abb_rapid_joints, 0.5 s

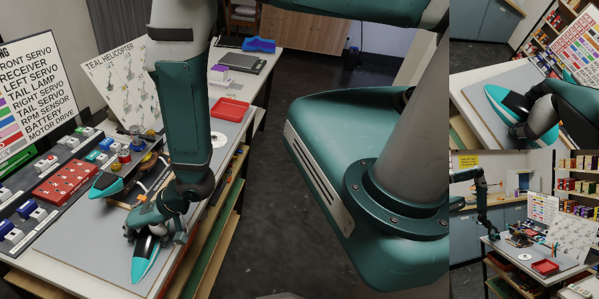R joints -72 74 110 -41 0, 190 444 29, 0 0 -100, 32 95 0, 50, tips 15 14 124, 20 79 125, 3 79 126. Torso joints 873. Base. Camera -188 359 604, 76 -17 -63, -18 -98 5
MoveAbsJ [-71.7,74.0,110.0,-40.8,0.2], vmax, fine, tool0;
g_MoveTo 49.6;
Set_thumb [14.8,14.2,124.5];
Set_index [20.1,78.6,125.1];
Set_middle [3.2,79.0,125.6];
Set_torso [873.1];
Set_base [0.0,0.0,0.0];

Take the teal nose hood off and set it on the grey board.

MoveAbsJ [-71.7,73.4,110.5,-40.7,0.2], vmax, fine, tool0;
g_MoveTo 54.9;
Set_thumb [14.6,10.4,124.5];
Set_index [20.3,81.9,125.2];
Set_middle [3.4,82.3,125.7];
Set_base [0.2,0.0,0.0];
